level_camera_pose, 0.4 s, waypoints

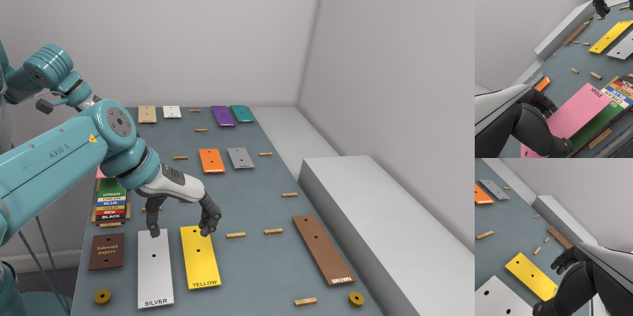R -57 408 421, 0 100 1, 97 0 25, 65, tips 15 7 124, 21 87 125, 4 87 125. L -250 429 676, 0 100 -1, -97 -1 -25, 52, tips 16 -14 125, 22 -81 126, 4 -81 125. Base. Camera 512, 5 52 85, 99 -10 0
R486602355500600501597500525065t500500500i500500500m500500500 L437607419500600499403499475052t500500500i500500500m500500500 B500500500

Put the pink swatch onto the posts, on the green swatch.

Ri500500501 L437608419500600499403499475037t500492500i500504499m500503500
